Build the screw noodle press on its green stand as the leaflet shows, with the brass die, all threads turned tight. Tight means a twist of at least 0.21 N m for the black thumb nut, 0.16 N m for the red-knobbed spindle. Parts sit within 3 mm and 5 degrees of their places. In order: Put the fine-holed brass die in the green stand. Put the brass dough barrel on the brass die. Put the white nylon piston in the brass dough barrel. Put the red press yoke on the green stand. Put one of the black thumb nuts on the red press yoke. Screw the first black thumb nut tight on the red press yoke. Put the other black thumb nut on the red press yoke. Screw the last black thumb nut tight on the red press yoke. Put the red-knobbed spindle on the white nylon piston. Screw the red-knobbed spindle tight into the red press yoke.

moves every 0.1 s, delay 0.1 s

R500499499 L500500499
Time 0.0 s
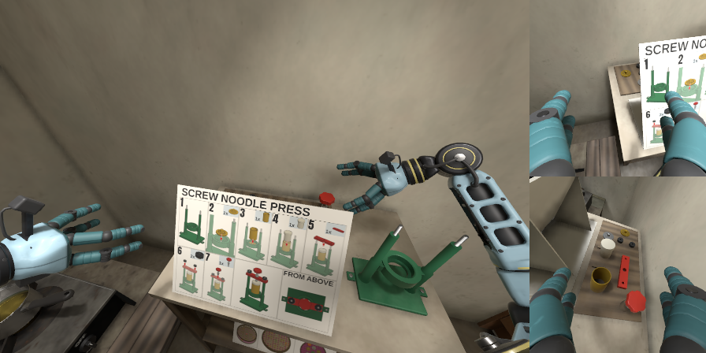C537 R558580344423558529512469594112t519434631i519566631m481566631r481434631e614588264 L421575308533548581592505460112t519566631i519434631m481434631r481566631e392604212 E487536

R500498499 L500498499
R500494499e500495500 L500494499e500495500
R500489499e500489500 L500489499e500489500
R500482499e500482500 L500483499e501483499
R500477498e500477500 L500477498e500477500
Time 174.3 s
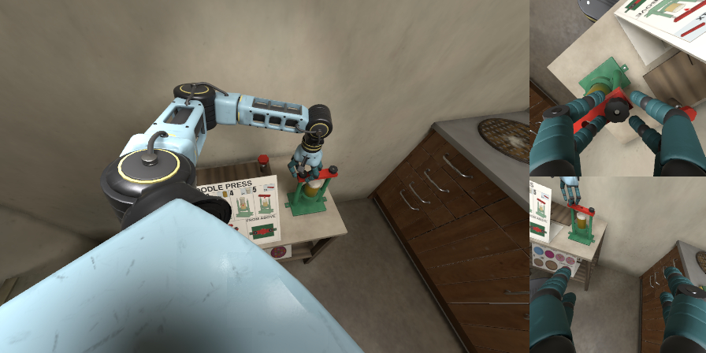C555 R630576234489558581589469534112t519434631i519566631m481566631r481434631e585583148 L534627344500600500411500545030t519523631i519477631m481477631r481523631e458562346 E549554

hold
Lt500488500i500512500m500512500r500488500
hold
L499499500500501500500t500494500i500506500m500506500r500494500
L499499500500502500500t500493497i500511496m500511496r500489496
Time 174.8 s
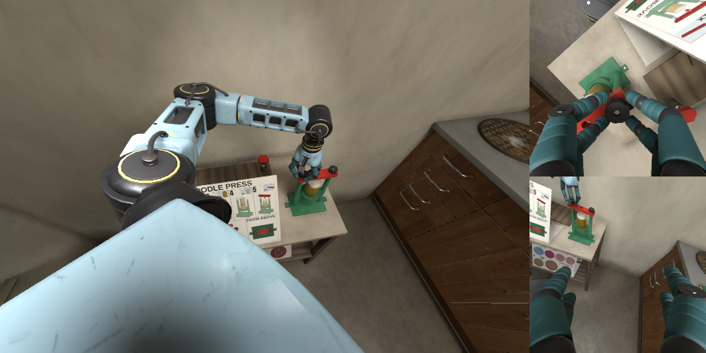C555 R630576234489558581589469534112t519434631i519566631m481566631r481434631e585583148 L534627344500600500411500545011t519513631i519486631m481486631r481514631e458562346 E549554

Lt500488494i500519491m500520490r500480490
L499500499500502499500t500485493i500523488m500524488r500476488
L498499499500513499500t500493498i500512495m500512495r500488495
L498499499500534499500t500495498i500509496m500510496
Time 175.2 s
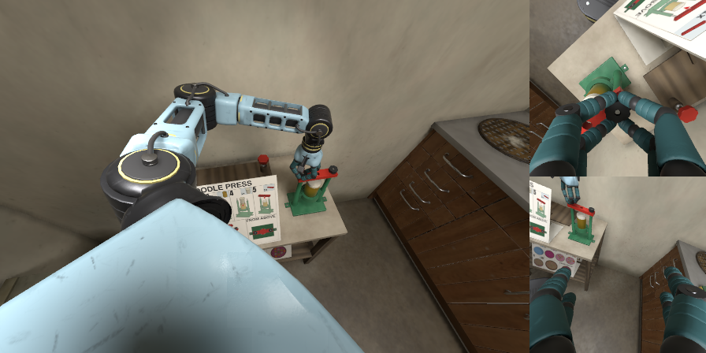C555 R630576234489558581589470534112t519434631i519566631m481566631r481434631e584583147 L534627344500600500412500548000t519507629i519492629m481492629r481507629e458562346 E549554

L498499499500553500500m500509496r500491496
L498499499501564500500t499495498i500510496m500510496r500490496
L498499499501569500500e502495501
L498499499500570500500i500511495m500511495r500489495
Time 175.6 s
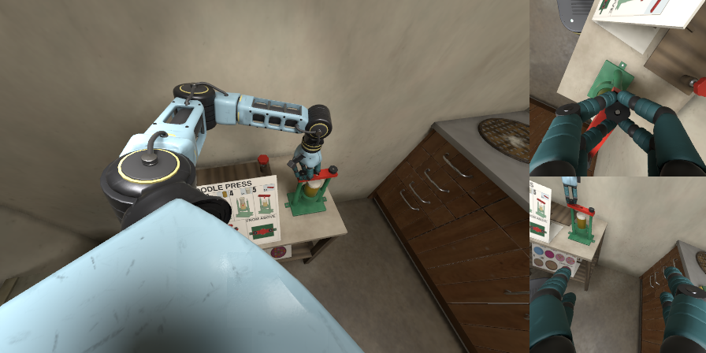C555 R630576234489558581589469534112t519434631i519566631m481566631r481434631e584583147 L534627344500600500451500587000t519507629i519491629m481492629r481508629e458562346 E549554

L498499499500571500500
L498499500500570500500t499495498i500509496m500509496r500490496
L498499500500570500500t499496499i500508497m500508497r500491497
L498499500500570500500m500507497r500492497
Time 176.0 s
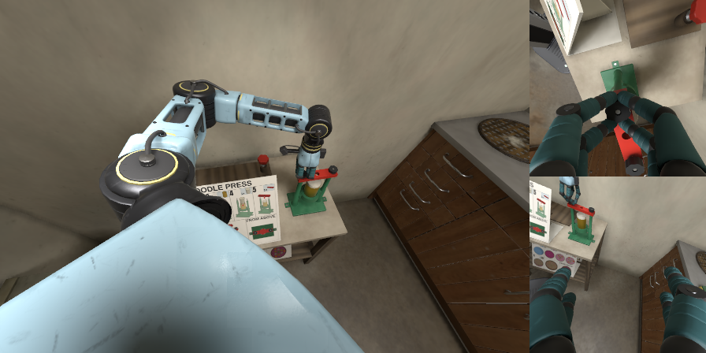C555 R630576234489558581589470534112t519434631i519566631m481566631r481434631e584583147 L534627344500600500528500596000t519507629i519491629m481492629r481508630e458561346 E549554

L498499500500570500500i500507497
L498499500500570500500t499497499i500506498m500506498r500493498e502495501
L498499500500570500500t499498499i500505498m500504498r500495498
L498499500500570500500t499499500i500503499m500503499r500496499
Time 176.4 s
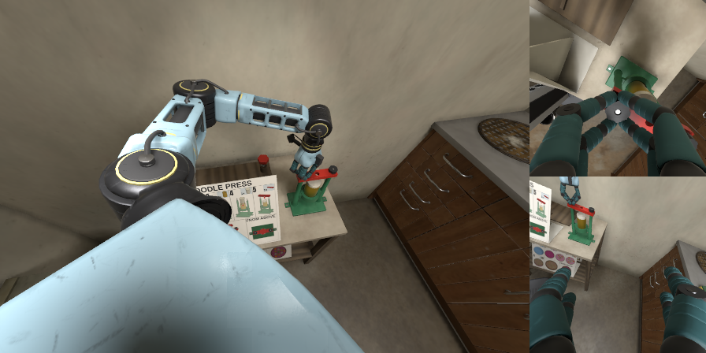C555 R630576234489558581589469534112t519434631i519566631m481566631r481434631e584583148 L534627344500600500588500548000t519508630i519491630m481492630r481509630e458560346 E549554

L498500500500570499500t499500500i500502499m500502499r500497499
L498499500500570499500i500502500m500501500r500498499
L498499499500570499500t499500500i500501500
L498500499500570500500m500501500r500499499
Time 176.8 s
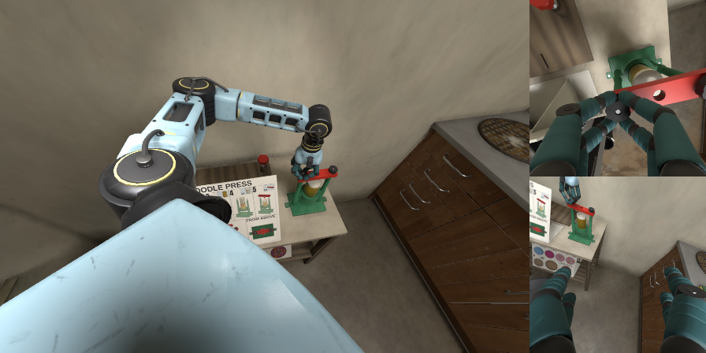C555 R630576234489558581589469534112t519434631i519566631m481566631r481434631e584583148 L534627344500600500596500471002t519509630i519491630m481491630r481510631e458559346 E549554

L498500499500570500500t499501500i500501500m500499500r500499500
L498500499500571500500i500499500e503495501
L498500499500571500500
L498499499500570500500i500501500m500501500
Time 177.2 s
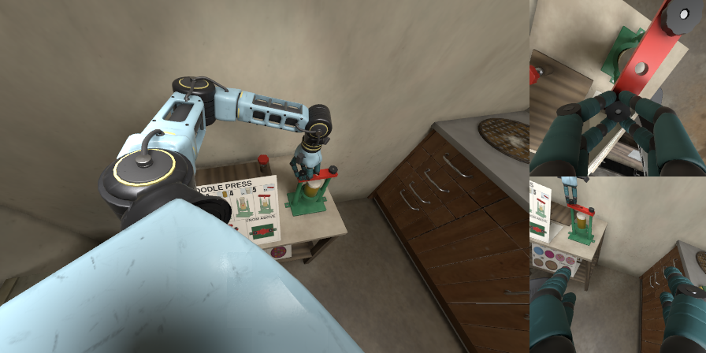C555 R630576234489558581589470534112t519434631i519566631m481566631r481434631e584583147 L534627344500600500546500411003t519509630i519490630m481491630r481510631e458558346 E549554

L498499499500558500500t500499500i500503499m500502499r500497499
L498500499500537500500i500504499m500502499r500496498
L498500499500518500500
Li500503499m500499500r500497499
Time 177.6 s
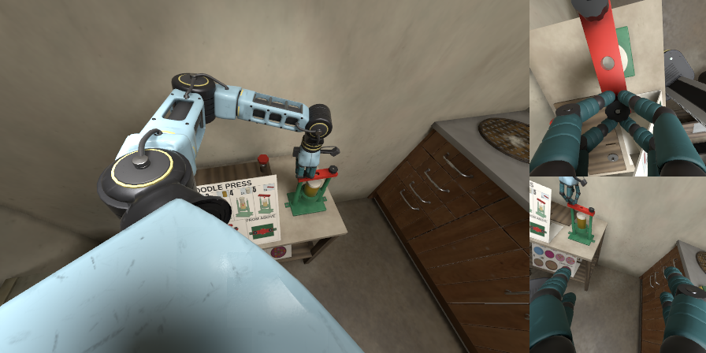C555 R630575234489558581589469534112t519434631i519566631m481566631r481434631e585583147 L534627344500600500489500401002t520507630i519489631m481493630r481510631e459557346 E549554

L499499499r500498500
Lt498502501i500502499m500498501r500499500
L499499500500503500500m500497501
L499499500500517500500t499503501i500502500r500499500
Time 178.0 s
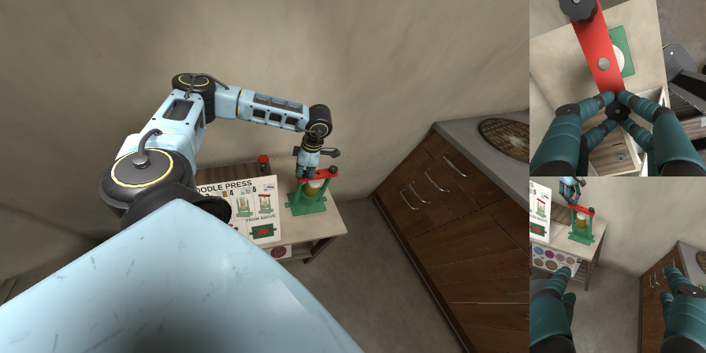C555 R630575234489558581589469534112t519434631i519566631m481566631r481434631e585583147 L534627344500600500486500401002t520507630i519488631m481493630r481510631e459557346 E549554

L499499499500530500500
L499499499500529500500i500501500
Lr500499499
hold
